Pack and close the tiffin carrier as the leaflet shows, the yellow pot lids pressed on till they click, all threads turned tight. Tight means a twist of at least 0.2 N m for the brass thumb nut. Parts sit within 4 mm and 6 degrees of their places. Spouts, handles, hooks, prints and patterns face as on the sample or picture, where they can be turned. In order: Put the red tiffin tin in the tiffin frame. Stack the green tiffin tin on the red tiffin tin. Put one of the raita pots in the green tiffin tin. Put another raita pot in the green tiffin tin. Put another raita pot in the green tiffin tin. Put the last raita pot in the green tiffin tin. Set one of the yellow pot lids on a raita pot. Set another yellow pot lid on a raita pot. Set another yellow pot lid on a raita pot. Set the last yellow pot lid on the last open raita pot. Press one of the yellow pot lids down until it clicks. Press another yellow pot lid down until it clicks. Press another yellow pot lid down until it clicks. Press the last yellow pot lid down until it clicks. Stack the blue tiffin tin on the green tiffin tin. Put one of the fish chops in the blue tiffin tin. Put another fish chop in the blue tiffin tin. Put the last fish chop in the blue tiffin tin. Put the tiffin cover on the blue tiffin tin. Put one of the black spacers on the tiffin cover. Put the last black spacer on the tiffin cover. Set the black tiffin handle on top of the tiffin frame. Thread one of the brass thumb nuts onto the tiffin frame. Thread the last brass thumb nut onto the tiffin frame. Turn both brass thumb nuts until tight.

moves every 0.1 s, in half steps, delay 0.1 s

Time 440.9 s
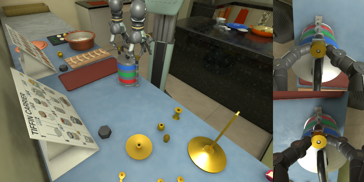C542 R477589462500600500576500565019t500481644i523585642m500518646r477581644e435487515 L505589431500600500423500436019t500519644i523415642m500482646r477417643e573488447

Ri500497502
Li500502501
L504494503i500502501r500501500
L505494504
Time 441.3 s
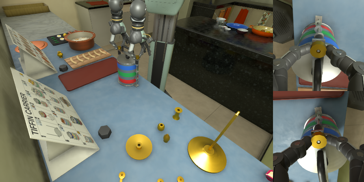C542 R477589462500600500576500566019t500481644i523583644m500518646r477579645e435487515 L505589431500600500423500436019t500519644i523420644m500483646r477418644e573488447

Rt500535480i500501499
L503494505500502500500r500502501
hold
Ri500499500
R501494502498516501500i500497501 L502494504500514500500
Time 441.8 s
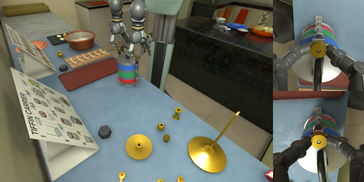C542 R477589462500600500576500566019t500481644i523583643m500518646r477579645e435487515 L505589432500600500423500436019t500519644i523421645m500483646r477421645e573488447

R501494502498554501500 L504494503501552502500
R501496502501570502500i500496501 L504494503499568503500
R503496501501544502500 L504494503498542501500
Re504498495
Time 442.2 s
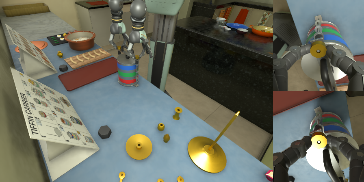C542 R477589462500600501593500536019t500481644i523579644m500518646r477579645e434489515 L505589432500600500406500465019t500519644i523421645m500482646r477421645e573486448

R504496503498502501500
hold
hold
hold
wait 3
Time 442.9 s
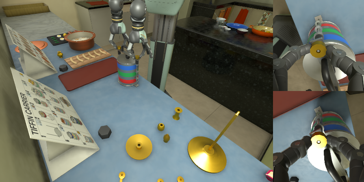C542 R477589462500600500594500534019t500481644i523577645m500518646r477579645e434489515 L505589432500600500406500467019t500519644i523421645m500482646r477421645e573485448

R504494503500540500500 L504494503500542500500
R504494503500574500500 L504494503501574502500e486476516
R503496501498556501500 L504494503501554502500
hold
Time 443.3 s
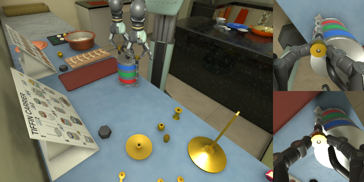C542 R478589462500600500600500502019t500482644i523577645m500518646r477579645e433490515 L504589432500600501400500499019t500519644i523421645m500482646r477421645e571482450

L505494504500506500500
hold
hold
R503494501501522502500 L506494506500520500500t500467482m500547467r500501500
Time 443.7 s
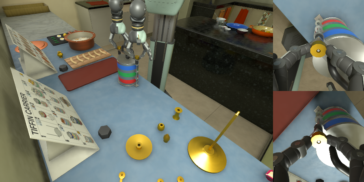C542 R478589462500600500600500499019t500481644i523577645m500518646r477579645e433491515 L504589431500600501400500503019t500519644i523421645m500483646r477421645e571481450

R504494503501540502500e503498496 L505494504500538500500
R504496503500528500500 L505494504501528502500t500468483m500546469
hold
L505494504500502500500
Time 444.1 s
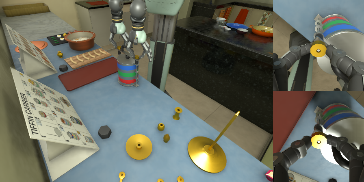C542 R478589462500600500598500480019t500481644i523577645m500518646r477579645e433491515 L505589431500600501402500520019t500519644i523421645m500483646r477422645e571480451

Lt500469483m500545470
Rt500527487m500459475 Lt500476489m500536480
Rt500510497m500484494 Lt500491497m500514495
Rt500499500m500500501 Lt500501500m500500501
Lm500499500
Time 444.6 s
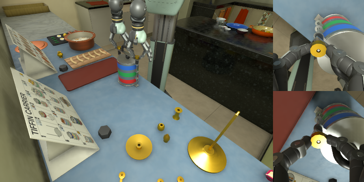C542 R478589462500600500598500480020t500480644i523577645m500518646r477579645e433491515 L505589432500600501402500521021t500520645i523421645m500482647r477422645e570480451

Rt500500499m500500499 Lt500501500
Rt500500499m500500499 Lm500500499
Rt500498499i500503499m500503499r500503499 Lt500502499m500499499
Lt500503499m500498499
Rt500498500 Lt500504499m500498499
Ri500505497r500504497 Lt500502500i500498499m500498500r500498499
